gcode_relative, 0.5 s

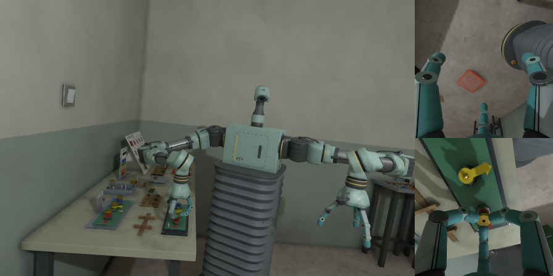R 404 -188 46, 0 0 -100, 35 94 0, 19, tips 0 -18 131, 15 9 131, -15 8 132. L 302 423 150, 0 0 -100, 7 -100 0, 142, tips 0 82 147, 71 -41 147, -71 -41 147. Base. Camera 1195 286 488, -90 -43 -11, -44 89 11

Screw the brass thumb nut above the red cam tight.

T1 G91 G1 X0.0 Y0.0 Z0.0 A0.0 B0.0 C-0.3 S24.0
T1 M100 (thumb) 0.0 -12.1 5.9
T1 M100 (index) 15.5 9.8 10.0
T1 M100 (middle) -17.0 8.7 10.2
